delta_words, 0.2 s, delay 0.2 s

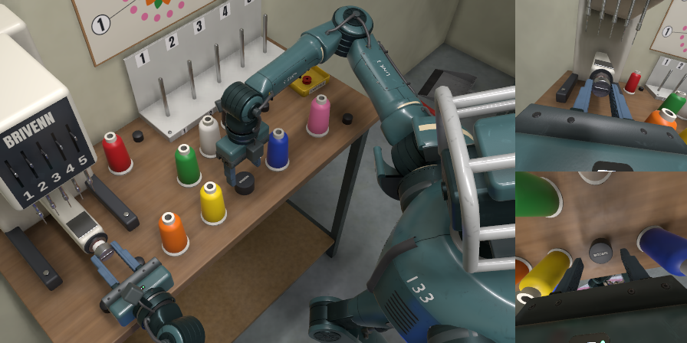R -34 840 651, -1 100 0, 70 1 71, 66. L -273 777 408, -70 0 71, 71 -1 70, 31. Base. Camera 901, 0 79 61, 100 0 0

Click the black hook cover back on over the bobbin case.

R down 10 near 1 tipaway 0 L left 1 tipaway 0 close 13 B500500500
